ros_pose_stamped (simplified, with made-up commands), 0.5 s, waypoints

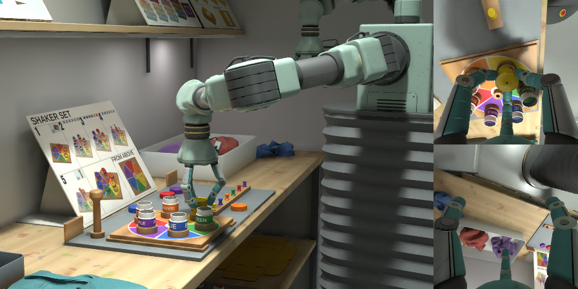R 408 -325 306, 0 0 -100, 0 100 0, 142, tips 0 -82 147, 71 41 147, -71 41 147. L 395 393 72, -1 0 -100, -88 -48 1, 34, tips 0 26 146, 19 -12 144, -25 -10 145. Base. Camera -368 1641 447, 49 -86 -16, -87 -50 0
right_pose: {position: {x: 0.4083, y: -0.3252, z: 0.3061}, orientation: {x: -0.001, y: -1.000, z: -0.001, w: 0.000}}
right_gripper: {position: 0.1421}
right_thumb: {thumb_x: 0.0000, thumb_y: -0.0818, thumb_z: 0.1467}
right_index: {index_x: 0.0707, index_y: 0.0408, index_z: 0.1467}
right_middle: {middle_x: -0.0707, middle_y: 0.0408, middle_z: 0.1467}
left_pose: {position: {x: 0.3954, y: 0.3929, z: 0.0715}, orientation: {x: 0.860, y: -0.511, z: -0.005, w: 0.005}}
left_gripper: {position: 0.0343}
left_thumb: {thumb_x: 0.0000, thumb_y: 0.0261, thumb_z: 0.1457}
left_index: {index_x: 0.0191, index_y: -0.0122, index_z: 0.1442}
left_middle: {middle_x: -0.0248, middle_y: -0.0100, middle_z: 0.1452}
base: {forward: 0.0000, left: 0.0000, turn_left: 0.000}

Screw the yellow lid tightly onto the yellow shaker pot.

right_pose: {position: {x: 0.4087, y: -0.3250, z: 0.3058}, orientation: {x: -0.001, y: -1.000, z: -0.001, w: 0.001}}
left_pose: {position: {x: 0.3945, y: 0.3929, z: 0.0716}, orientation: {x: 0.865, y: -0.502, z: -0.004, w: 0.005}}
left_gripper: {position: 0.0404}
left_thumb: {thumb_x: 0.0000, thumb_y: 0.0301, thumb_z: 0.1460}
left_index: {index_x: 0.0222, index_y: -0.0138, index_z: 0.1444}
left_middle: {middle_x: -0.0279, middle_y: -0.0118, middle_z: 0.1454}
base: {forward: -0.0002, left: 0.0000, turn_left: 0.000}
